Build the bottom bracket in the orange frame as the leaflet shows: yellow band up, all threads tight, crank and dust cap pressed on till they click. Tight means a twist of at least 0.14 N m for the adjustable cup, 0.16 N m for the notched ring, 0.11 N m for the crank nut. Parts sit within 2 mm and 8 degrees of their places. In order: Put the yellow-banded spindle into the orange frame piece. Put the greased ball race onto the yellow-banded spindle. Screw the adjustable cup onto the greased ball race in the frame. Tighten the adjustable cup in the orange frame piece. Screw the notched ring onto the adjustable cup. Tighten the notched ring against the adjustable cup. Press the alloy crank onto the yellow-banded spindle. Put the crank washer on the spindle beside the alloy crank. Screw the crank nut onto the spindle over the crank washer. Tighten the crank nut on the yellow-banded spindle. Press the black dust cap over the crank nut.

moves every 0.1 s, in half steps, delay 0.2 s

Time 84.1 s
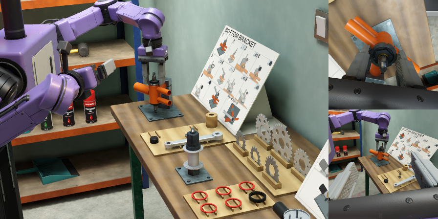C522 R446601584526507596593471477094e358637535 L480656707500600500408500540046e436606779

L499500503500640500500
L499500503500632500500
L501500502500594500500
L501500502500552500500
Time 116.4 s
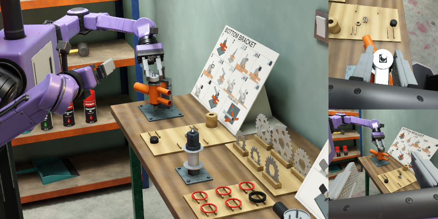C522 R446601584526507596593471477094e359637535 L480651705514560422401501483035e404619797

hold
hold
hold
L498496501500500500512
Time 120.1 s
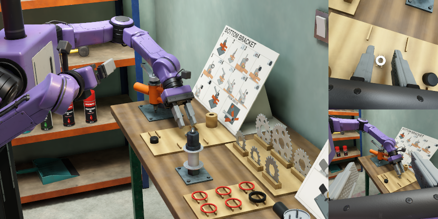C522 R446601584526507596593471477094e359637535 L508679658530571436409500458033e449623764

L501518497
hold
hold
L497516502501500502500
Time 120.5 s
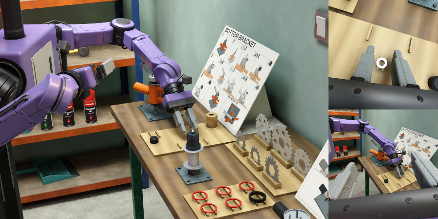C522 R446600584526507596593471477094e359637535 L508681657531570436409501458033e450624763

L497516502501500502468
hold
hold
hold
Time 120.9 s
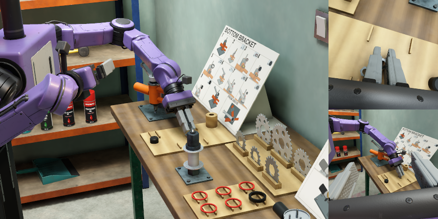C522 R446601584526507596593471477094e358637535 L509680657531570435410501457000e450624763

R506500501 L504502502500500500500
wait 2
R504500502
hold
L501504502501500502532
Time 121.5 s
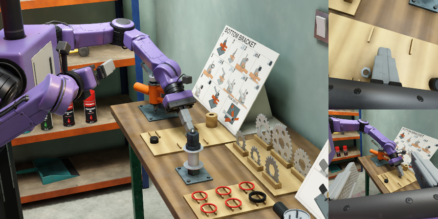C522 R446601584526507596593471477094e359637535 L509680657532569435410502457000e450624763

hold
L501500502504500502500
L498496501510502505500
L496494500518504510500
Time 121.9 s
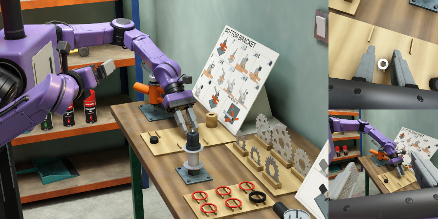C522 R446601584526507596593471477094e358637535 L509680657531570436410501457032e450624763

L494496502523504514500
L494500502526506514500
L494502502525506513500
L497502502520504509500
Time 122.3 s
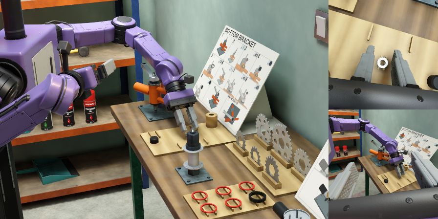C522 R446601584526507596593471477094e358637535 L509680657526578443409500459032e453619759

L497500502513502506500
L498500501
hold
L500500500
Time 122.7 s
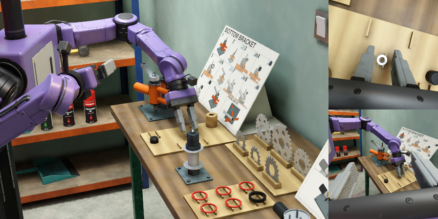C522 R446601584526507596593471477094e358637535 L508680657521584450408500461032e454617755

hold
hold
L502504499
L501508497499500498500
L501514497
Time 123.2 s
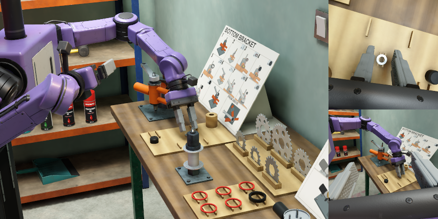C522 R446601584526507596593471477094e358637535 L508680657520585451408500461032e454617755

L501516497
L501516497
L501512497
hold
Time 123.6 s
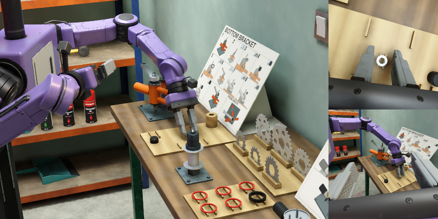C522 R446601584526507596593471477094e358637535 L508682657521585451408500461032e455618754

hold
hold
L500500500500500500468
hold
hold
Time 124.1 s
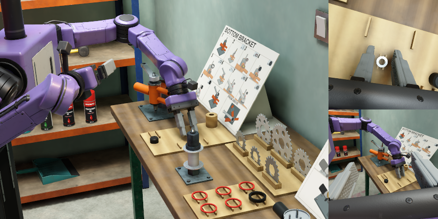C522 R446601584526507596593471477094e358637535 L508683657521585451408500461032e455618754

hold
hold
hold
hold
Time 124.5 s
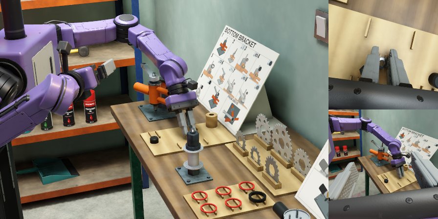C522 R446601584526507596593471477094e358637535 L508683657521585451408500461000e455618754

hold
hold
L500500500
hold
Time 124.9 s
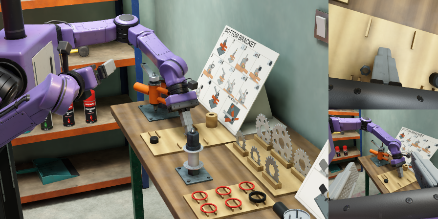C522 R446601584526507596593471477094e358637535 L508683657521585451408500461000e455618754

hold
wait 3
L500498500
L500496500
L500492500
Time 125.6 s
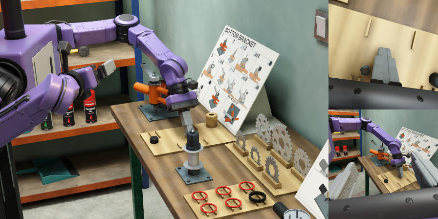C522 R446601584526507596593471477094e358637535 L508683657521585451408500461000e455618754

L500486500
L497478502
L495472503500500500532
L495474503
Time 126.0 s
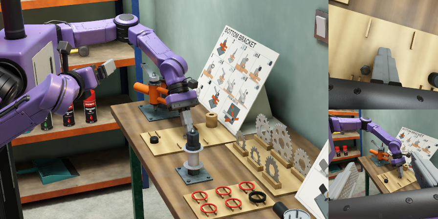C522 R446601584526507596593471477094e358637535 L508682657521585451408500461000e455618754

L495480503
L497488502
hold
hold
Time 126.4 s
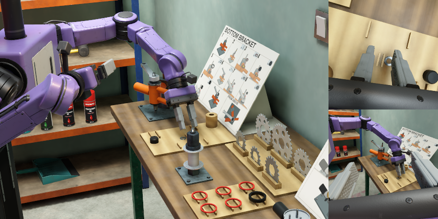C522 R446601584526507596593471477094e358637535 L508678657521585451408500461032e454616755

hold
L499500498499492498500
L499500498497480499500
L496502498493460497500
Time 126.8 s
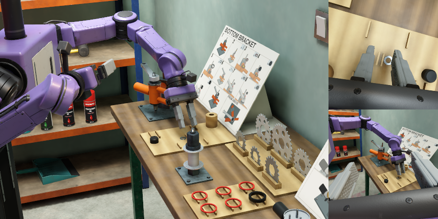C522 R446601584526507596593471477094e358637535 L507677657521585451408500461032e454615755

L496502498491442494500
L493504497489424490500
L491502496487410487500e509500480
L492502498486402483500
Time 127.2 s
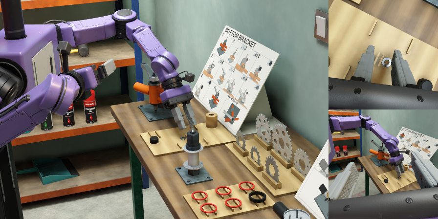C522 R446601584526507596593471477094e358637535 L507677657534583455420500440032e454614756

L493502500486398478500
L494504502490398473500
L492508503494400473500
L493508504497406473500
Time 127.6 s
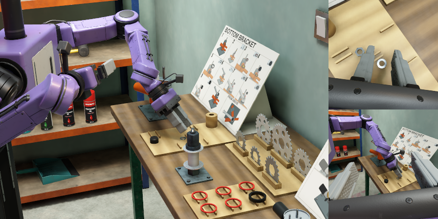C522 R446601584526507596593471477094e358637535 L506678657561575477464500407032e456614751

L492508505501418476500
L492506505503436482500
L492504505503456486500
L495502503503474493500
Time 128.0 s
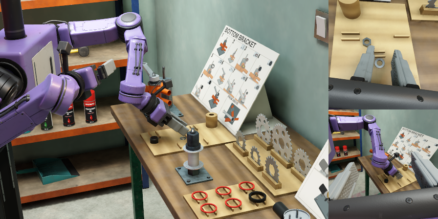C522 R446601584526507596593471477094e358637535 L505680657575565512516500401032e460612731

hold
hold
L498500501500500500500
hold
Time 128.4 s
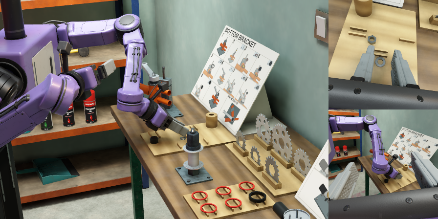C522 R446601584526507596593471477094e358637535 L504680658575561524531500405032e460611721

hold
hold
L501506502
L504512502
L505520504
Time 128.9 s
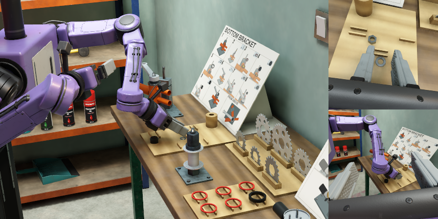C522 R446601584526507596593471477094e358637535 L504680658575561524530500405032e460611721

L505524504
L504520502
L503514501
hold
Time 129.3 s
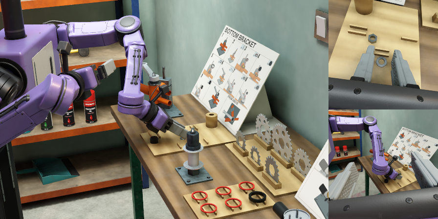C522 R446601584526507596593471477094e358637535 L504683658575562524530500405032e460613721

hold
hold
L500502500500500500496
hold
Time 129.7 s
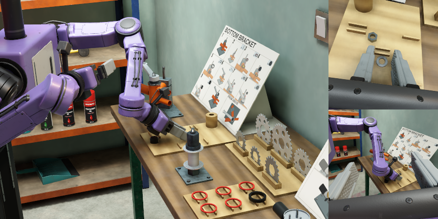C522 R446601584526507596593471477094e358637535 L505684659575561524530500405032e460614721

L500502500500500500496
hold
L500502500498500501496
hold
